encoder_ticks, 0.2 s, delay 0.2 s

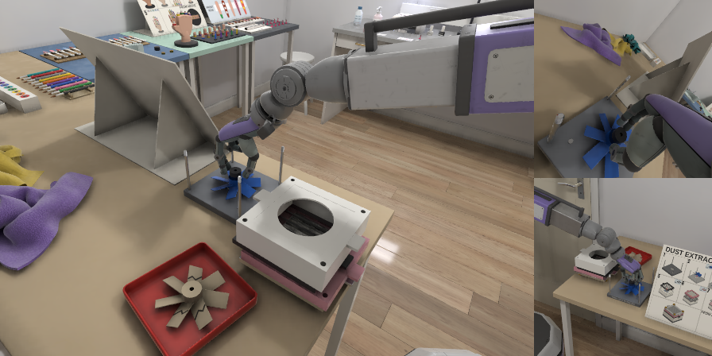R joints -2 74 120 5 -38 -9, 732 50 823, -1 -1 -100, 99 14 -1, 32, tips 15 24 122, 24 71 123, 6 71 123, -9 31 78, -18 32 69. Torso joints 695. Base. Camera 391 517 1216, 40 -71 -58, -85 -52 5
2023,2886,120,2102,1621,1948,32,15,24,122,24,71,123,6,71,123,-9,31,78,-18,32,69,695,0,0,2048

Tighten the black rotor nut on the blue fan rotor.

2099,2901,174,2463,1371,1214,31,15,24,122,24,71,123,6,71,123,-9,31,78,-18,32,71,695,0,0,2048
